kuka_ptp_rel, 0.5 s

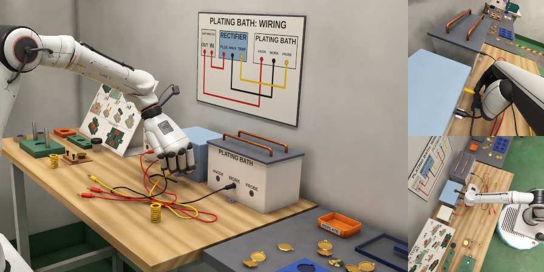R joints -14 19 95 -56 75 109, 681 37 837, 32 15 -93, -5 -98 -18, 0, tips 21 56 154, 26 76 156, 9 64 91, -14 60 82, -31 59 74. Torso joints 318. Base. Camera -134 -1063 1323, 61 75 -26, 78 -63 2

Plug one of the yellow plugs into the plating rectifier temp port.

PTP_REL {A1 -0.52, A2 -2.98, A3 4.11, A4 -0.04, A5 -0.85, A6 1.48}
SET_thumb({thumb_x -1.7, thumb_y -13.9, thumb_z 7.4})
SET_index({index_x -2.4, index_y 12.6, index_z 7.6})
SET_middle({middle_x 0.1, middle_y 0.0, middle_z -0.6})
SET_ring({ring_x -0.9, ring_y 0.8, ring_z -2.1})
SET_little({little_x -0.9, little_y 1.3, little_z -1.7})
SET_base({forward 1.2, left 0.0, turn_left -0.03})
